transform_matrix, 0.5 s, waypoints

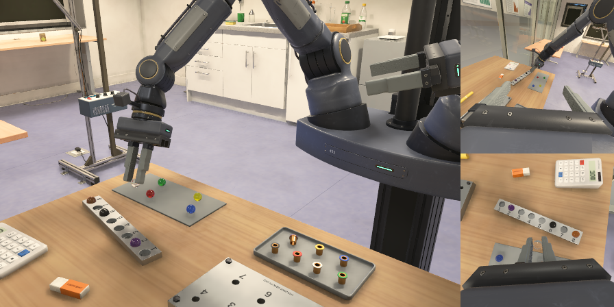R 622 -268 83, 45 21 -87, 42 -91 0, 18. L 396 124 318, 42 -87 -27, -89 -45 5, 110. Camera 997 433 447, -63 -68 -37, -73 68 0
right matrix: 0.790 0.417 0.450 0.622 0.361 -0.909 0.210 -0.268 0.496 -0.004 -0.868 0.083; gripper: 0.018
left matrix: 0.162 -0.893 0.419 0.396 -0.226 -0.447 -0.866 0.124 0.960 0.046 -0.275 0.318; gripper: 0.110

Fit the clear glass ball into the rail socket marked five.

right matrix: 0.709 0.553 0.438 0.678 0.471 -0.833 0.290 -0.261 0.526 0.000 -0.851 0.064; gripper: 0.000
left matrix: 0.162 -0.894 0.418 0.396 -0.226 -0.446 -0.866 0.124 0.960 0.046 -0.275 0.318
